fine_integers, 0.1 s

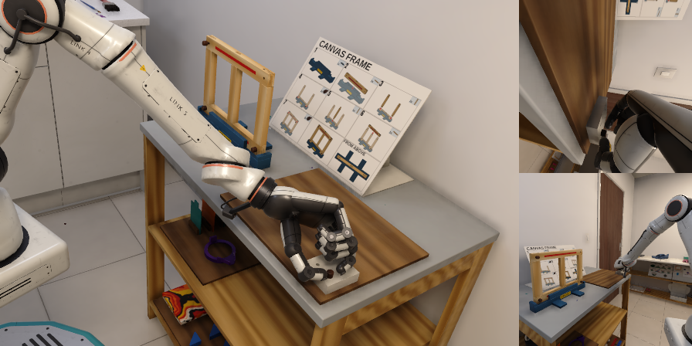R 411 -609 38, -34 -78 -53, 90 -43 6, 9, tips 23 45 154, 25 89 157, 9 62 106, -14 57 94, -31 56 84. Base. Camera -251 -862 671, 70 48 -52, 61 -79 10
41100,-60923,3830,20023,12183,-10642,931,2326,4482,15437,2513,8927,15697,858,6158,10550,-1385,5690,9395,-3054,5553,8443,0,0,0

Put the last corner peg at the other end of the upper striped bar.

41130,-60884,3551,20037,12202,-10627,860,2431,4622,15498,2509,8771,15692,835,6164,10499,-1387,5689,9371,-3029,5553,8426,-2,2,0
